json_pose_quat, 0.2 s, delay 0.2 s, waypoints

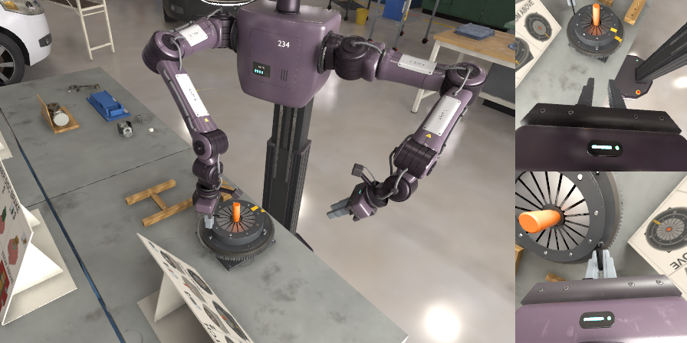R 483 -12 140, 0 -1 -100, 96 29 0, 6. L 359 327 252, 0 -67 -74, -100 0 0, 24. Base. Camera 1138 446 951, -72 -34 -61, -46 89 5
{"right": {"position": [0.483, -0.012, 0.140], "rotation": [0.004, 0.596, 0.803, -0.001], "gripper": 0.006}, "left": {"position": [0.359, 0.327, 0.252], "rotation": [0.256, 0.658, -0.661, 0.255], "gripper": 0.024}, "base": [0.000, 0.000, 0.000]}

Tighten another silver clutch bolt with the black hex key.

{"right": {"position": [0.482, -0.013, 0.136], "rotation": [0.004, 0.385, 0.923, -0.001], "gripper": 0.000}, "left": {"position": [0.360, 0.327, 0.251], "rotation": [0.254, 0.661, -0.659, 0.253]}}
